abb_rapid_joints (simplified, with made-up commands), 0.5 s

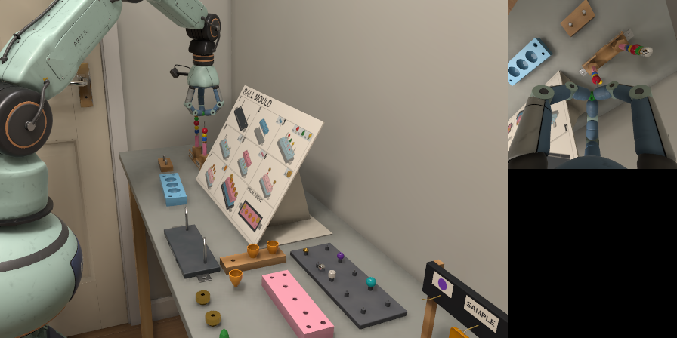R joints -42 39 71 -3 61 22, 438 418 167, -1 7 -100, 93 36 1, 8, tips 0 -12 132, 11 5 132, -10 6 131. Torso joints 260. Base. Camera 82 -896 514, 34 87 -35, 93 -36 1
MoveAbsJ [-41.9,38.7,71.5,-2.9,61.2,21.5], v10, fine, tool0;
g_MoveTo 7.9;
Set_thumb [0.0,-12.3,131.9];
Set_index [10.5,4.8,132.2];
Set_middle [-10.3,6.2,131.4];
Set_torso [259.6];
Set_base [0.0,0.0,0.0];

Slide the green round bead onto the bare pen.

MoveAbsJ [-42.0,40.1,69.0,-2.8,62.0,21.6], v20, fine, tool0;
g_MoveTo 0.0;
Set_thumb [0.0,-7.1,128.3];
Set_index [4.0,-0.2,127.7];
Set_middle [-3.5,1.8,126.2];
Set_base [0.0,-0.1,0.0];
